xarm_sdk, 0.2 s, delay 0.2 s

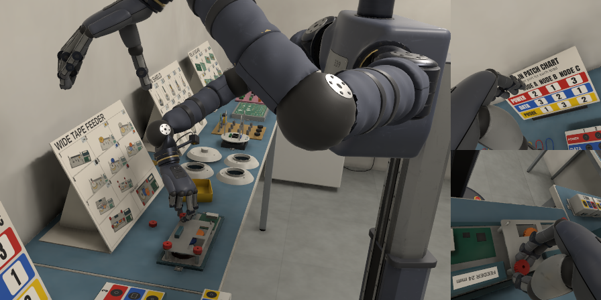R 411 -172 51, 1 0 -100, -54 84 0, 14, tips 16 33 124, 24 61 126, 7 61 125, -10 42 56, -22 42 51. L 560 253 503, 0 0 -100, -100 0 0, 96, tips 15 12 123, 21 -106 124, 4 -106 125, -13 -107 122, -28 -104 102. Base. Camera 475 1068 699, -12 -93 -35, -99 10 7
right.set_servo_cartesian([411.4, -172.1, 51.0, -179.8, 0.2, -147.2])
right.set_gripper_position(122)
right.move_thumb(15.6, 32.5, 124.2)
right.move_index(24.0, 61.5, 125.5)
right.move_middle(6.7, 61.2, 125.4)
right.move_ring(-10.1, 42.4, 56.1)
right.move_little(-21.8, 41.6, 51.1)
left.set_servo_cartesian([560.3, 253.3, 502.9, 180.0, 0.1, -90.0])
left.set_gripper_position(850)
left.move_thumb(15.1, 12.0, 123.1)
left.move_index(21.1, -105.7, 124.2)
left.move_middle(4.0, -106.2, 125.3)
left.move_ring(-12.5, -106.9, 121.5)
left.move_little(-28.1, -104.4, 102.2)
base.move(0.0, 0.0, 0.0)

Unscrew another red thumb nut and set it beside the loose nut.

right.set_servo_cartesian([411.0, -170.7, 50.9, -180.0, -0.1, -95.7])
right.set_gripper_position(2)
right.move_thumb(16.6, 44.1, 121.0)
right.move_index(23.1, 54.3, 123.4)
right.move_middle(5.9, 54.9, 123.3)
right.move_ring(-10.4, 42.9, 55.4)
right.move_little(-21.2, 40.9, 51.4)
left.set_servo_cartesian([560.0, 253.6, 503.0, 180.1, 0.0, -90.0])
